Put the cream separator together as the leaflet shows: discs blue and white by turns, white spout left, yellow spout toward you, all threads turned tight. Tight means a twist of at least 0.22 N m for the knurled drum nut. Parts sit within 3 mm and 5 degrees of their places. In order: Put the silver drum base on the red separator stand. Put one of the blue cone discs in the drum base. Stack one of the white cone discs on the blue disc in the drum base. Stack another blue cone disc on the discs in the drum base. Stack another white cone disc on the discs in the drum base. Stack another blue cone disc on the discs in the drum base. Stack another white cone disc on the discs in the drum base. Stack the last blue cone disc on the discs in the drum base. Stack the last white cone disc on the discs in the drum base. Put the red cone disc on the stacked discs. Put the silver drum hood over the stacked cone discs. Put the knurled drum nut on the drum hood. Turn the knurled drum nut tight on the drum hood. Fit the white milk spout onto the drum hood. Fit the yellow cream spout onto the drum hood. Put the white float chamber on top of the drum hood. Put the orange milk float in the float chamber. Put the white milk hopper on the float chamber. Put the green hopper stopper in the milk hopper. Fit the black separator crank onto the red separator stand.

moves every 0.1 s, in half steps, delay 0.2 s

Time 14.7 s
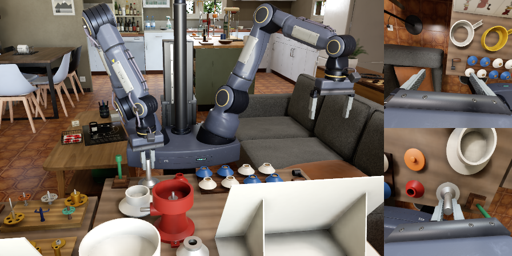C521 R460636503500600500408500461020e423510522 L614586501500600500401500488110e570510564

hold
R499496501
R499478501
R499454501
R501426496
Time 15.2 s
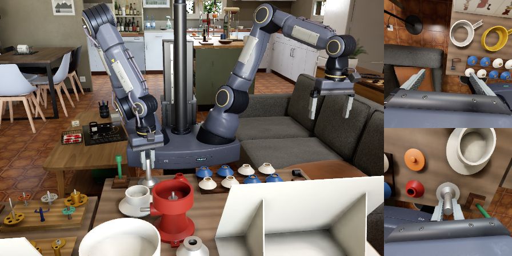C521 R460634503500600500408500461020e422510524 L614586501500600500401500488110e570510564

R505404486
R512398473
R518402457
R526416437
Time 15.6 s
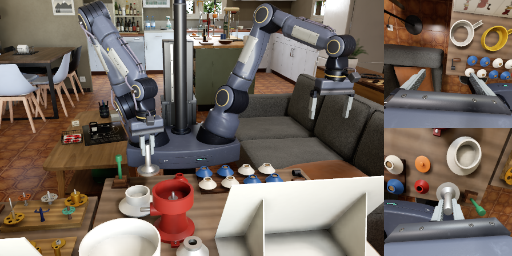C521 R461616500500600500408500461020e414508540 L614586501500600500401500488110e571510564

R530434424
R536446411
R537460407
R537470404
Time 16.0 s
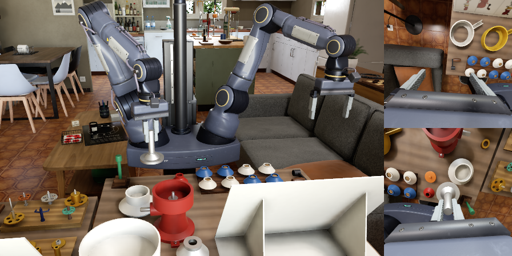C521 R468600484500600501408500461020e417509534 L614586501500600500401500488110e570510564

R539472402
R540474401
R539476405
R539480402
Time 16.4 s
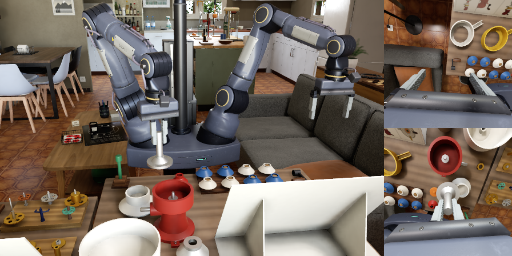C521 R476594462500600501408500461020e426512517 L614586501500600500401500488110e570509564

R536492408
R527522432
R517546458
R506538481
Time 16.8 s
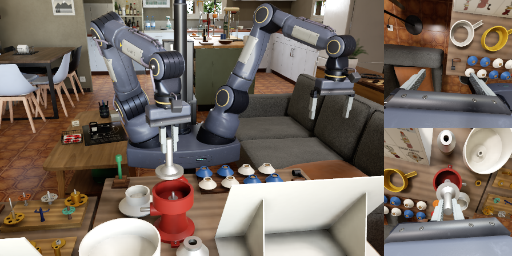C521 R485594443500600501408500461020e436519502 L614586501500600500401500488110e570509564

R500518497
hold
hold
hold
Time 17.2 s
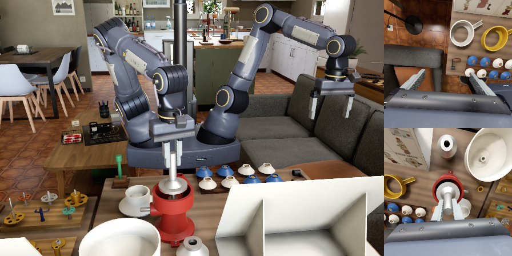C521 R486600441500600500408500461020e438521500 L614586501500600500401500488110e570509564

R499510501
R499522501
R497524500
R497518503
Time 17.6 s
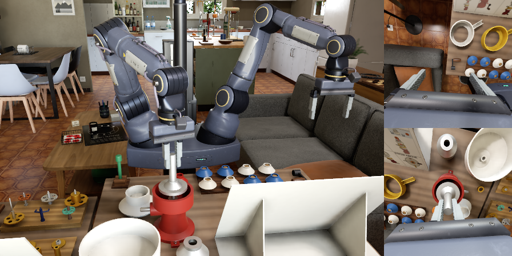C521 R486603441500600500408500461020e438521499 L614586501500600500401500488110e570509564

R497514503
R499514501
R499516501
R499514501
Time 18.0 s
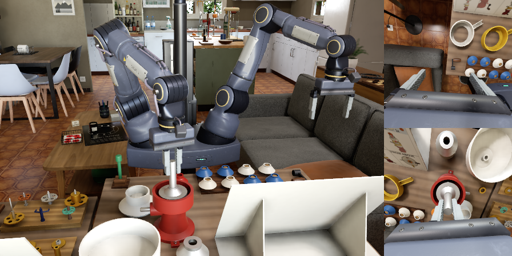C521 R486606441500600500408500461020e438522498 L614586501500600500401500488110e570509564

R497508503
hold
hold
hold
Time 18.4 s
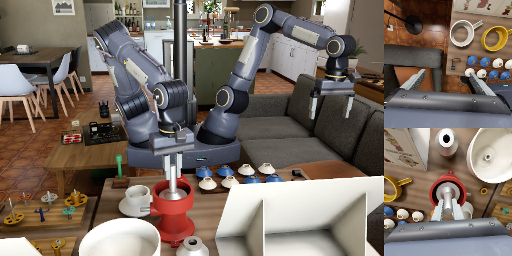C521 R485609441500600500408500461020e439522497 L614586501500600500401500488110e570509564

R499498501500500500521
hold
hold
hold
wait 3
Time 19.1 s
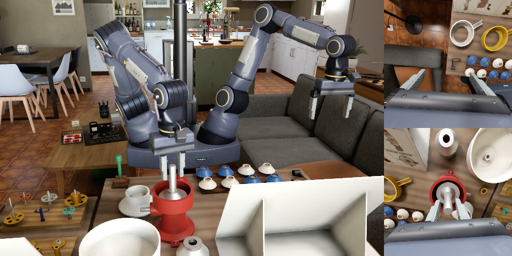C521 R486609441500600500408500461041e439522497 L614586501500600500401500488110e570509564

hold
R499478501 L486512503500500500460
R499454501 L472528504500502500460
R493426505 L456546503500504500460
R485412511 L443560502500506500500
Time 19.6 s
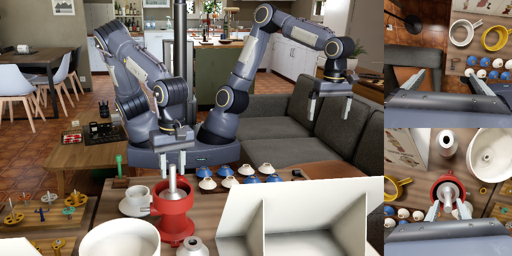C521 R486604441500600500408500461041e438521498 L611590501500600500401500488110e570509564

R457432529 L435570503500506500460
R428464548 L432574503500506500460
R410496559 L429574503500506500468
R408514562 L429574503499506499500
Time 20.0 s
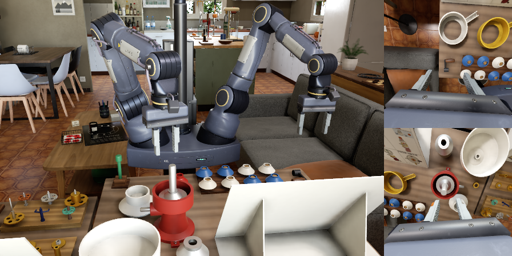C521 R477591446500600500408500461041e431516508 L598605501500600501400500493070e570509564

R410520562 L434572501497506500500
R409520560 L435572503499506501500
R408522562 L435574503500506500500
R410522562 L441572502500506500500
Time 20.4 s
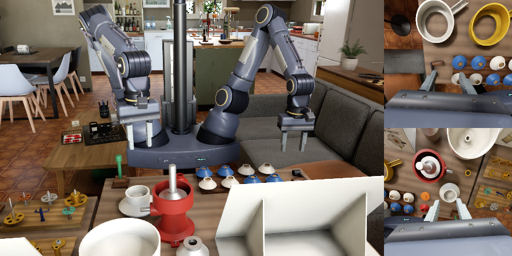C521 R457595459500600500408500461041e419511523 L583621501500600500400500497045e573511559

R412524560 L459562503500506500500
R420526554 L482548502
R448532536 L493526502499502501500
R475534518 L499510501
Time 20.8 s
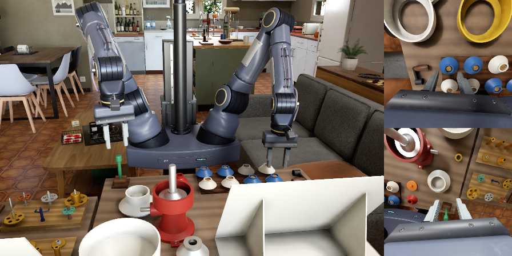C521 R438600471500600500408500461041e413509538 L574635501500600500400500501045e577514548

R492522506
R497506503
hold
hold
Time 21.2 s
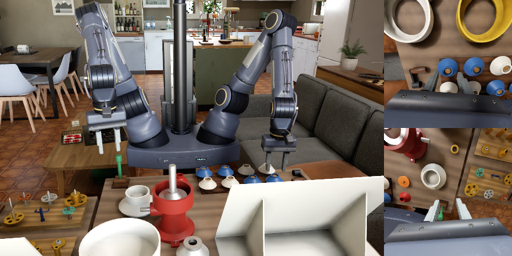C521 R435605473500600500408500461041e412509538 L574637501500600500400500501045e578514547

hold
hold
L500498503
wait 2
L499498501
hold
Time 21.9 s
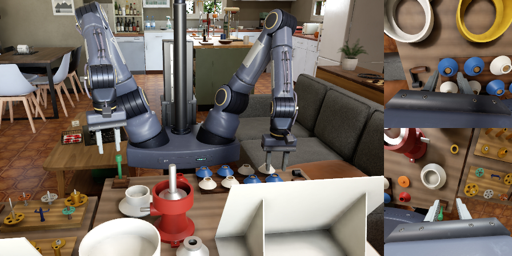C521 R435605473500600500408500461041e412509538 L574636501500600500400500501045e578514547

L499500501
L499510501
L499522501
L499526501
L500522503
L499512501
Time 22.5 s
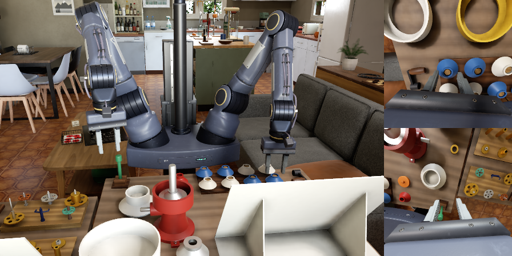C521 R435605473500600500408500461041e412509538 L574640501500600500400500501045e579516543

hold
hold
L501498501500500500479
hold
hold
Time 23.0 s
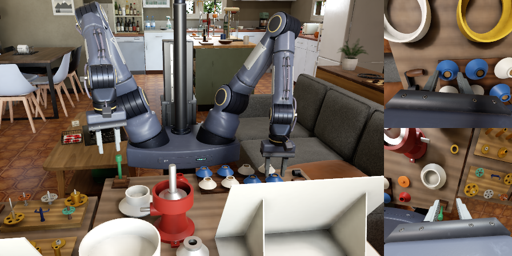C521 R435605473500600500408500461041e412509538 L574642501500600500400500501045e579517542

hold
hold
hold
L499500501500500500496
